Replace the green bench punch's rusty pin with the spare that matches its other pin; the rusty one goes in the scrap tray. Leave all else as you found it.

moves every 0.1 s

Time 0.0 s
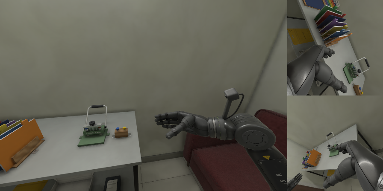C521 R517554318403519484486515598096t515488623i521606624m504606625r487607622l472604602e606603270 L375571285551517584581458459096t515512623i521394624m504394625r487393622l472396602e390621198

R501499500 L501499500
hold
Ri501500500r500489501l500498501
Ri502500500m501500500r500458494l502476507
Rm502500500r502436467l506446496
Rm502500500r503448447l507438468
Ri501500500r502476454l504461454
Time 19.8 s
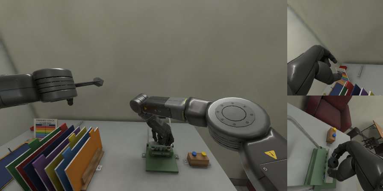C521 R523596341500600499593500463037t516521624i524573625m507573625r490540566l479539559e549536294 L421541347463582544552557437018t515476625i515431626m506456574r490460566l478461560e388521262

R501498500501539500500t500504500i500495500m500495500e467500496
R501497500501524501500t501498500i500495500m500495500
Rt501501500i500499500m499500500
Rt502521494i499491497m499491496r500500499l500500499
Rt504540483i497482493m499482491r500500497l500500497
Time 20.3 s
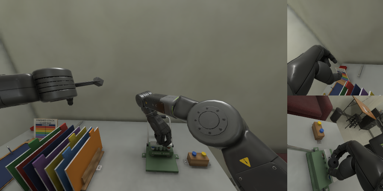C521 R523596342500600500567500426027t515526624i524567625m506568625r490540566l479539559e541536293 L421541347463582544552557437018t515476625i515431626m506456574r490460566l478461560e388520262

R500499499500500500500t507550472i497475489m499475487
Rt507548473r500500497
Ri496475490m500474488r500500497l501501498
Rt505546474l501501498
R501499497500499500500t503542478i495478492m503477489r500500497l501501498
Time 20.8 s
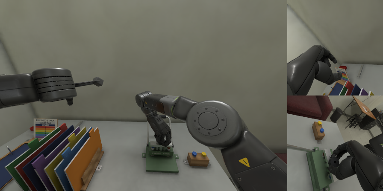C521 R523596342500600500567500426023t517529624i523566624m508567625r490540561l479540555e541536293 L421541347463582544552557437018t515476625i515431626m506456574r490460566l478461560e388521262

R501500498500497500500t502539481i498481493m497480491r500500497l500500498
R500500498500485500500t501534485i498485495m496483493l500500498e504495499
R500501497500467500500t500528489i498488496m496486494r500501497l500500498e516491500
R501501496499452501500t499523492i498490497m499488495l500501498e531492502
R500500496499445501500t498521493i499491497e536491500
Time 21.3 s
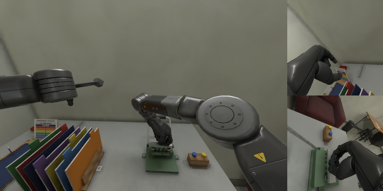C521 R523597342500600500590500457023t518528624i524565625m506567625r490541557l479541552e548534293 L421542347464582544552557437018t515476625i515431626m506456574r490460566l478461560e388521262

R500500497500443500500t498525491i499489497m500487495r500501499l500501499e535487496
R500500497500442500500t498529490i498488497m499486495
R501500496500443500500t499533487i497486496m499484494r499501499
R501500496499442500500t500536484i497484494m499482492r499501499
R502500496499441500500t499534485i497484494r499502499
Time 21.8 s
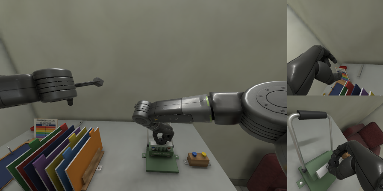C521 R523596342500600500586500551023t517528624i524565625m506567625r490542556l478542551e567525289 L421541347464582544552557437018t515476625i515431626m506456574r490460566l478461560e388521262

R503500496500441500500t499533486m499483492e550495486
R503500496500442500500t499532487i498485495m500483493r500501500e552501485
R503500497500442500500e552509485
R504500497500444500500t498531487i498486495m500484493
R504500497500446500500t498529489i498487496
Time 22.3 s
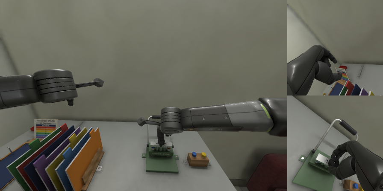C521 R523596342500600500503500600023t517528624i525565625m507567625r490543556l478542551e591527282 L421542347464582544552557437018t515476625i515431626m506456574r490460566l478461560e388521263

R504500498500450500500t497527489i497488496m499484493
R504500499500454500500m499484494
R504500499500457501500
R504499500501466501500t499529489i498486496m499483493
R504499500501481501500t500530488m500482493
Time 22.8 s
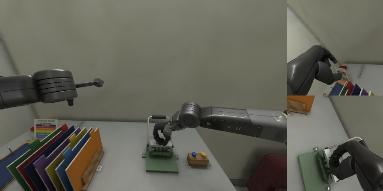C521 R523596341500600499433500574023t515529624i524566625m506568625r490543556l478542551e604539279 L421542347463582544552557437018t515476625i515431626m506456574r490460566l478461560e388521263

hold
hold
Rt500528489
Rt499523492i498490497m499486495
R504500500500501499500t500509498i499496499m500494498
R504500500500502499500t500499500i500501500m500501500
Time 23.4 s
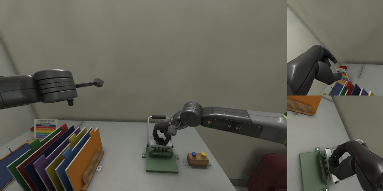C521 R523596341500600500429500571024t515528624i524566625m507569625r490543556l478542551e605540279 L421542347463582544552557437018t515476625i515431626m506456574r490460566l478461560e388521263

R504500500500501499500t500499500i500501500m500501500
R504500500t500498500i500502500m500501500
R503500500500513500500t499498500i500501500m500501500
R502500499500530500500t500494500i499504500m500504500r500499501l500500501
R501499498500541499500t500494500i499505499m500505499r500498503l501498503e487487504
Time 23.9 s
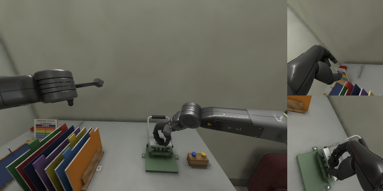C521 R523597341500600499445501583032t515525624i525571625m507572626r490543556l478542551e603536279 L421542347463582544552557437018t515476625i515431626m506456574r490460566l478461560e388521263

R500498499501547499500m499505499r500497505l501497504
R499499499501552500500i499503500m499501500r500498506l501498505
R499497500501555500500i500500501m499498500r500500504l500499504
R499499499500557500500i500498501r500500504l500500503
R499499499500558500500m500498500r500500502
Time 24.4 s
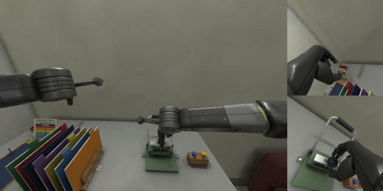C521 R524596341500600500531500595039t515520624i524575626m506574625r490541563l478539558e587529285 L421541347463582544552557437018t515476625i515431626m506456574r490460566l478461560e388521262

R499499499500557500500r500500502l501500502
R500499499500558500500r500500502e446499514
R500500499499558500500
R500499499499557500500e452508510
R500500499499557500500
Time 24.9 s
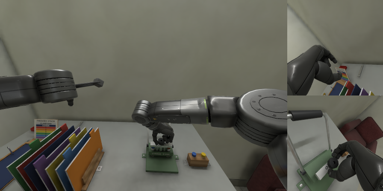C521 R523597342500600500597500524038t515520624i524573626m506574625r490540566l479539559e562531293 L421542347463582544552557437018t515476625i515431626m506456574r490460566l478461560e388521263

R500499500500556499500
R501500499500555499500t500502501i500496500m500497500e467520506
R502500499500549500500t500504501i500494500m500495500e468510502
R502499499500543500500t500504500i500494500e467502497
R501498499501534500500t500505500i500495500m500495500e472500496
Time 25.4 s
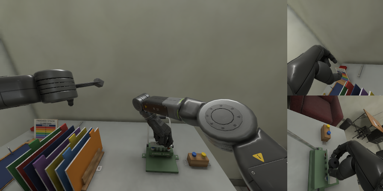C521 R524597342501600499579499439032t514522625i524568626m506569625r490540566l479539559e545537294 L421542347463582544552557437018t515476625i515431626m506456574r490460566l478461560e388521262

R500497500501519500500t501504499i500498499m500499499
R501499499500498501500t502519495i499491497m500493497r500500498l500500499
R502499498499472501500t504535486i497483493m500485493r500500497l500500497e513491499
R502499497500453500500t505544478i496477491m499479490l501500497e527488500
R501498497500444500500t506547474i496476490m499478490r500500497e536489499
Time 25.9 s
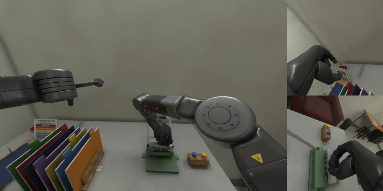C521 R524597342500600499588499452023t516527624i523565624m506566624r490540563l479539557e547533293 L421542347464582544552557437018t515476625i515431626m506456574r490460566l478461560e388521262

R501498497500442500500t505548473i497475490r500500497l501501497
R501497497500442500500t503546475i499475490m500480491
R501498497500442500500t500542479i500478492m500482492r500500497
R502498498500441500500t498536484i498482494m500485494r500501497l500500498
R502498498500442500500t497529489i495487496m499489496l500500498
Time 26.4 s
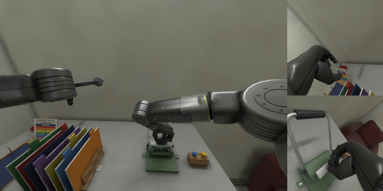C521 R523596341500600500588500548023t518527624i525565625m506566624r490540559l479540554e565524289 L421541347464582544552557437018t515476625i515431626m506456574r490460566l478461560e388521262

R502498497500442500500t496521493i497490497m500492497r500501497l500500498
R503498497500442500500t495512496i498494498m500496498l500501498
R503498497499442500500t494508498i499496499m500498499r500501498
R503498497500444500500t494509497i499494498m500496498e550513485
R504498498500446501500t496515495i498490497m500492497r499502499l500501500
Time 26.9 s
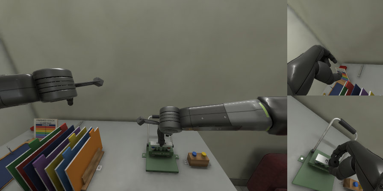C521 R523596341501600499507501600025t516527624i524567625m506568625r490542556l478541551e590526282 L421541347464582544552557437018t515476625i515431626m506456574r490460566l478461560e388521262

R504498498500449501500t498527490i497484495m500486495r499501500
R504498499500453501500t502540481i496476491m499478490
R504498499501456501500t504544476i496473489m498475488
R504498500501463501500t502531487i497482494m499483493
R504498500501477500500t500507498i499497499m501496499
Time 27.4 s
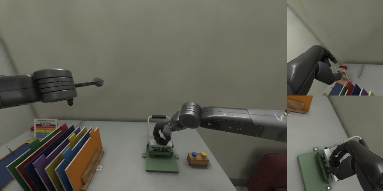C521 R523596341500600499434500575022t515529623i526565625m502567624r490543556l478542551e604538279 L421541347464582544552557437018t515476625i515431626m506456574r490460566l478461560e388521262

Rt500498500i499502500m505502500
Rt500498500i499502500m502502500
R503498500500505500500t499497500i499502500m501502500
R502498499500520500500t499497500i499502500m500502500
R501499499500534500500t499496500i499502500m500503500
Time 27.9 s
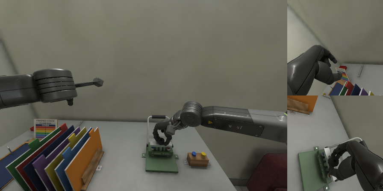C521 R524596341500600499437501578031t515526623i525572626m507572625r490543556l478542551e604537279 L421541347463582544552557437018t515476625i515431626m506456574r490460566l478461560e388521262

R500499498500543500500e484488506
R500499499500549500500i499500499
R499499499500554500500m500499500
R499498500501556500500i500499499
R498499499501557500500i500501500r500499501l500499501
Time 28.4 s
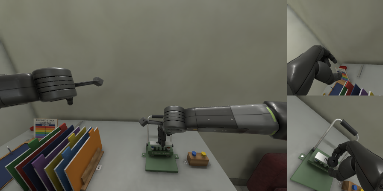C521 R524596341500600499517501599035t515523623i524572625m507573625r490543556l478542551e590529284 L421541347463582544552557437018t515476625i515431626m506456574r490460566l478461560e388521262

R499499499500558500500t500499501r500500502
R499499499499558500500t500498501r500500504l501497503
R499499499499557499500r500499503l501499505e447501513
R499499499499557499500r501497504e448503510
R500499499500558500500r500498504l500500503
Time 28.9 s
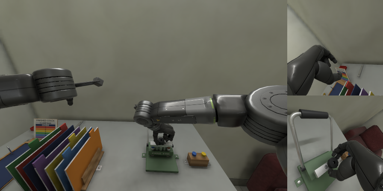C521 R523596341500600500592500538037t515521624i524573625m507573625r490541561l478539556e565528291 L421541347463582544552557437018t515476625i515431626m506456574r490460566l478461560e388521262

R500500499500557500500r500498503l501499502
R501500499500556500500r500500502l500500502
R502500499500553500500t500505500i500496500m500495500r500501503l500500502e468517506
R502500499500548500500e467505499
R501499499500543500500t500505500e464500496
